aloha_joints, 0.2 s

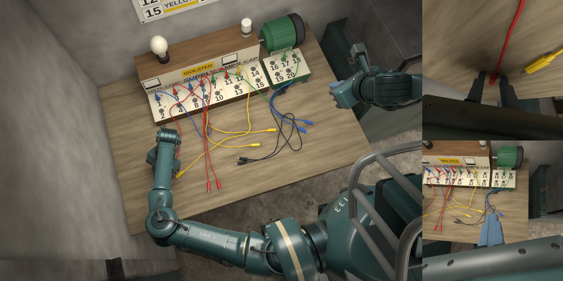R joints 149 26 -105 109 -67 75 63, 400 -42 1260, 53 8 -84, 26 -96 7, 0. L joints 78 61 -97 77 -108 99 -31, 419 508 876, -35 40 -85, -76 -65 1, 28. Torso joints 412. Base. Camera 80 329 2051, 34 -3 -94, -30 -95 -8
[1.355, 1.059, -1.694, 1.344, -1.892, 1.728, -0.540, 0.25, 2.607, 0.446, -1.831, 1.911, -1.166, 1.316, 1.107, 0.00, 0.412, 0.000, 0.000, 0.000]

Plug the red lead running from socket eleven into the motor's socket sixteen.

[1.351, 1.060, -1.696, 1.342, -1.892, 1.722, -0.540, 0.02, 2.607, 0.445, -1.830, 1.908, -1.165, 1.317, 1.106, 0.00, 0.411, 0.000, 0.000, 0.000]
